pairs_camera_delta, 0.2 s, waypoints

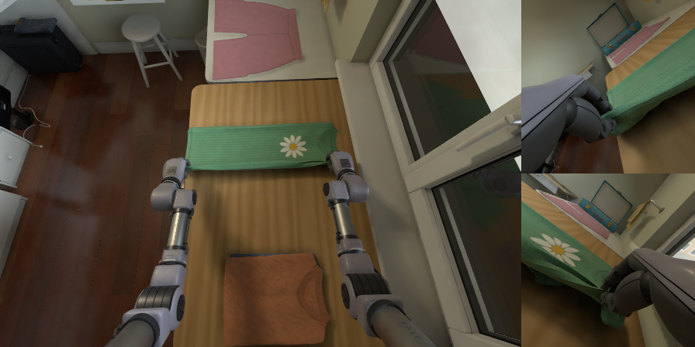R 283 -44 939, -2 2 100, -4 -100 2, 0, tips 16 45 122, 22 59 126, 5 58 126, -11 52 122, -29 52 109. L -299 -18 928, -2 2 100, 5 100 -2, 0, tips 16 -44 122, 22 -60 126, 5 -58 126, -11 -53 122, -29 -53 109. Base. Camera 921, 0 -36 -93

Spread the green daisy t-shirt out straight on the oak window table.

R: position x=+1 y=+14 z=+4 rotation rx=-0.5 ry=+0.0 rz=+0.0 thumb thumb_x=+3 thumb_y=+27 thumb_z=-15 index index_x=-2 index_y=-22 index_z=-10 middle middle_x=+0 middle_y=-11 middle_z=-6 ring ring_x=+0 ring_y=-1 ring_z=+0 little little_x=+0 little_y=+0 little_z=+0 | L: position x=+1 y=+14 z=+3 rotation rx=-0.1 ry=+0.0 rz=+0.0 thumb thumb_x=+3 thumb_y=-27 thumb_z=-14 index index_x=-2 index_y=+21 index_z=-9 middle middle_x=+0 middle_y=+11 middle_z=-5 ring ring_x=+0 ring_y=+2 ring_z=-1 little little_x=+0 little_y=+0 little_z=+0 | base forward=+0 left=+0 turn_left=+0.0
